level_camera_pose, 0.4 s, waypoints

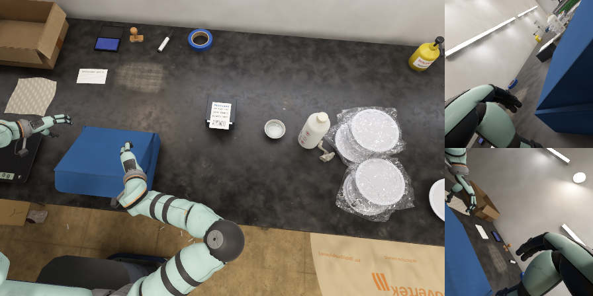R -294 943 338, -10 88 47, -31 -48 82, 59, tips 13 4 104, 18 76 105, 3 75 106. L -600 1055 493, 28 94 19, -74 33 -58, 60, tips 13 -3 105, 17 -75 105, 4 -76 105. Base. Camera 1185, 0 93 37, 100 0 0
R427736335490588547469452582059t500500500i500500500m500500500 L350764373528594519426533442060t500500500i500500500m500500500 B500500500

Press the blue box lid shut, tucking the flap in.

R407735331475591532493465594060 L359771382537593497437523426060
